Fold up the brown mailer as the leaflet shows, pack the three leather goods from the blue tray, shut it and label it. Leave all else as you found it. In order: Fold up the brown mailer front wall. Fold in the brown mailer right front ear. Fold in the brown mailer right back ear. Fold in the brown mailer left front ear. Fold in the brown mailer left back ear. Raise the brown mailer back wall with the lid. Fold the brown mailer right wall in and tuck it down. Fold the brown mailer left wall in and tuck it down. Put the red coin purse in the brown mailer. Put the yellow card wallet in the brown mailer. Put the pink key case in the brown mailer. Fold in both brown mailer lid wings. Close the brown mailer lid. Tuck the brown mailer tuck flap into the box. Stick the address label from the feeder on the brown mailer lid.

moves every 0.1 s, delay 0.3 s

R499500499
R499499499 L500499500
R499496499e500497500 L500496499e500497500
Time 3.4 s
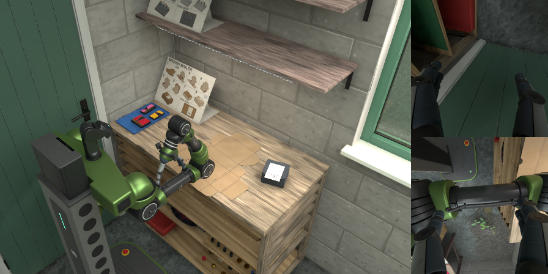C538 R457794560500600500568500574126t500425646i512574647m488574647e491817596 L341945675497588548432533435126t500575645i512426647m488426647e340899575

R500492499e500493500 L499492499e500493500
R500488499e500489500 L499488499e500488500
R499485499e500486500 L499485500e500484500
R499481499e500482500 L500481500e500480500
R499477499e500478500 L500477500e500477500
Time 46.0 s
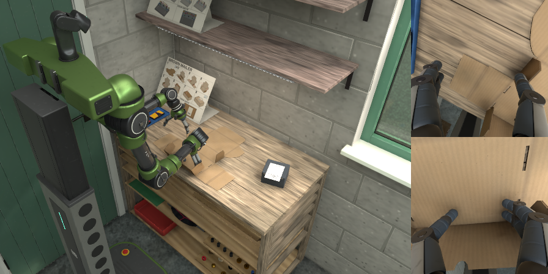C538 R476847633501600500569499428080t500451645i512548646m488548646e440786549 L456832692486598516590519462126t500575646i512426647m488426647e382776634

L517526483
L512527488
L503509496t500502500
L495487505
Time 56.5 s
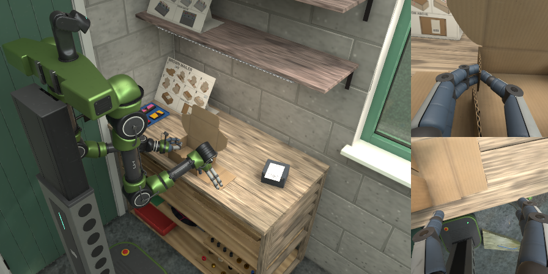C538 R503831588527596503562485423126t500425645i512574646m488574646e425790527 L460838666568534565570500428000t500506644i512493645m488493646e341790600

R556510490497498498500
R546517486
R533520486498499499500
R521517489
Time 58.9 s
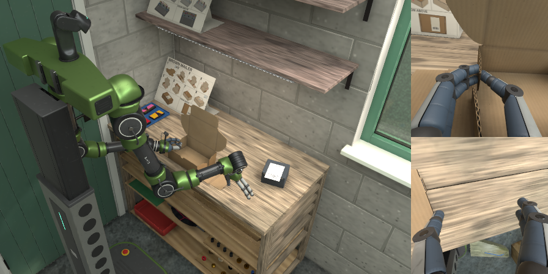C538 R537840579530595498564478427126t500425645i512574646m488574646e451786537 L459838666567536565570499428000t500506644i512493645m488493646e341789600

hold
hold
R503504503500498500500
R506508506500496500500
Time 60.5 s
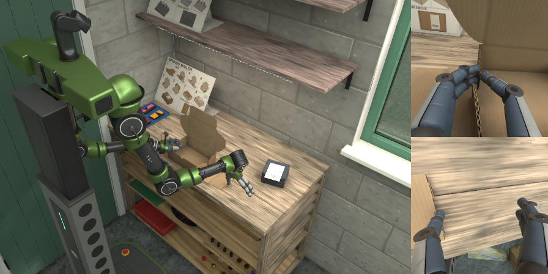C538 R538842585530595500569478431126t500427646i512574646m488574646e454785539 L459839665567538564570498429000t500507644i512493645m488493646e340789600

R486478513t500493497
R485480513t500490496
R494483505t500487495
R504488496t500486494
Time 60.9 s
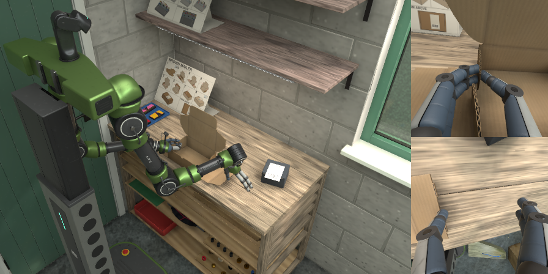C538 R535834587531595500569478431125t500432648i512574646m488574646e452785539 L459839665567538564570498428000t500507644i512493645m488493646e340789600

R512499488t500486494
R517510485t500499499
R516521485t500504502
R514526488t500506503
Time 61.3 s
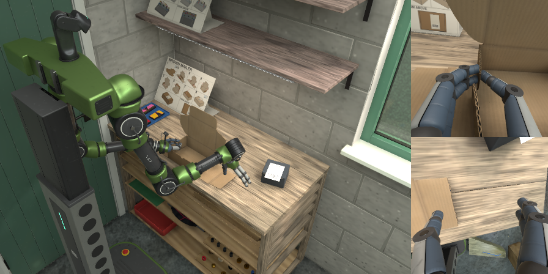C538 R534829588530595500569478431126t500422644i512574646m488574646e452785540 L459839665567538564570498429000t500507644i512493645m488493646e340789600

R509529491 L499509499499501502500
R505529495
R498521501
R493509506
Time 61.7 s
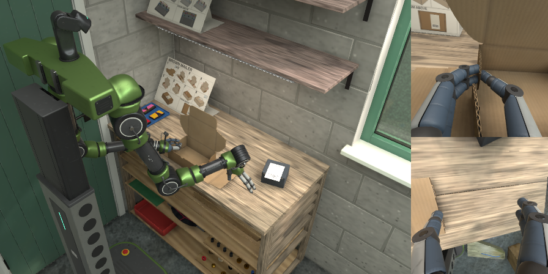C538 R539836583530595500569478431126t500424645i512574646m488574646e455785539 L459839665567538564570498429000t500507644i512493645m488493646e340789600

R490493509
R489482509
R489477509
R488477510
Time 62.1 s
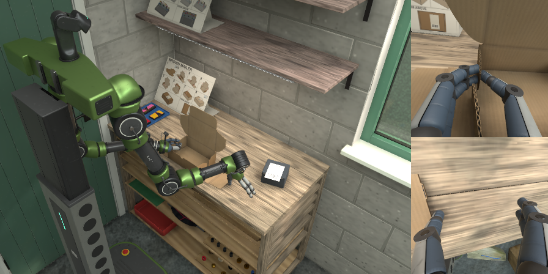C538 R539842583530595500569478431126t500425645i512574646m488574646e455785539 L459839665567538564570498428000t500507644i512493645m488493646e340789600

R486483513501500501500
R484490515502499503500t500495498
R486504515505498506500t500498499
R488517514508497509500
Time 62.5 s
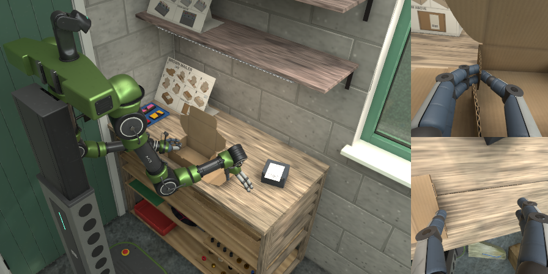C538 R535835587530595500569478431126t500427646i512574646m488574646e453785539 L459839665567538564570498428000t500507644i512493645m488493646e340789600

R489527513510497511500
R490527513511497512500
R491512511510497511500
R492494510508497509500
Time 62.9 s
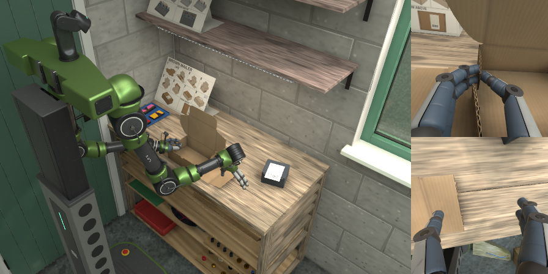C538 R531837592523597507572487431126t500424645i512574646m488574646e452785540 L459839665567538564570498428000t500507644i512493645m488493646e340789600

R489479512507498507500t500501500
R485473516507498507500
R478474521508497509500
R473478526509497510500
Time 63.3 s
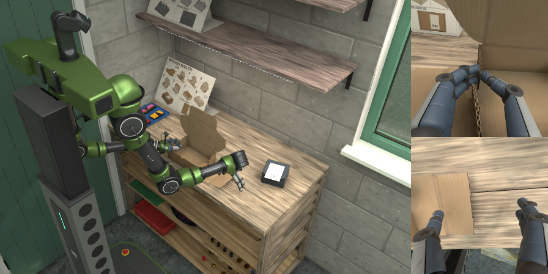C538 R527840596511598518574504433126t500424645i512574646m488574646e455784540 L459839665567538564570498428000t500507644i512493645m488493646e340789600

R469486530509497511500
R469494530509497510500
R477499522506498507500
R488500511504499504500
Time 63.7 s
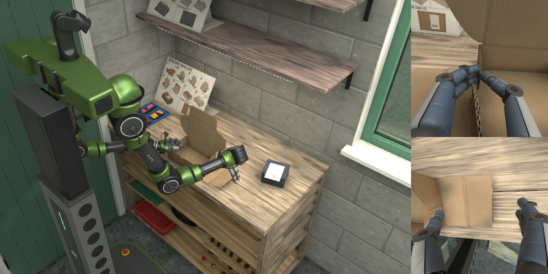C538 R520832604500596528575518437126t500425645i512574646m488574646e455784541 L459839665567538564570498428000t500507644i512493645m488493646e340789600

hold
R499500500
hold
hold
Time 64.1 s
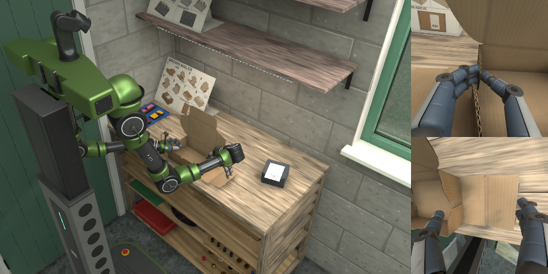C538 R512831611492594534575528440126t500425645i512574646m488574646e453785542 L459839665567538564570498428000t500507644i512493645m488493646e340789600

hold
hold
R499500499
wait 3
R514495485495502494500
R529490470490503489500
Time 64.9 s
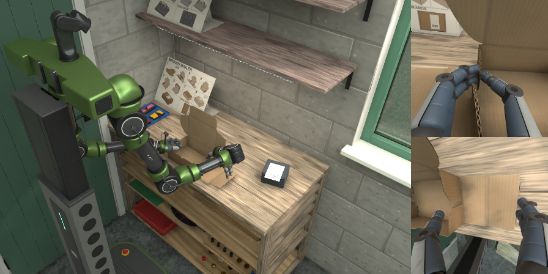C538 R512831611492593535575529440126t500425645i512574646m488574646e453785542 L459839665567538564570498428000t500507644i512493645m488493646e340789600

R541485459486504485500
R543485456485505484500 Lt500471481i500522490
R544485456485505483500
R542487457485505484500
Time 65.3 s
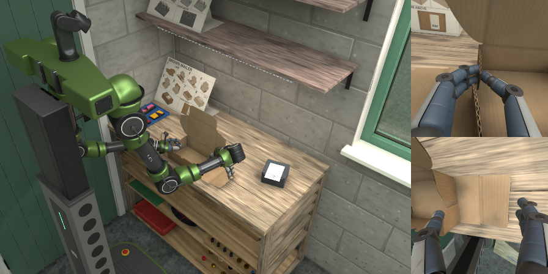C538 R516830607498595530575522438126t500425645i512574646m488574646e454785541 L459839665567538564570498428000t500507644i512493645m488493646e340789600

R538493462486504485500
R531502468488504488500
R521515478491503491500
R512527487495502494500
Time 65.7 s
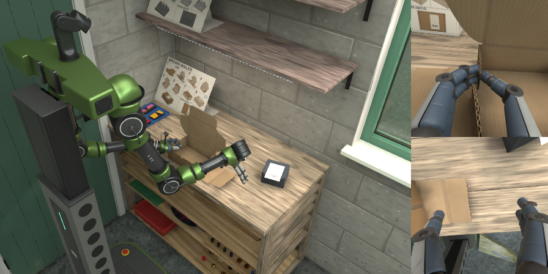C538 R532825591517598513573496432126t500425645i512574646m488574646e456784540 L459839665567538564570498428000t500506644i512493645m488493646e340789600

R504537495
R499541500499500498500
R496538503
R495532504
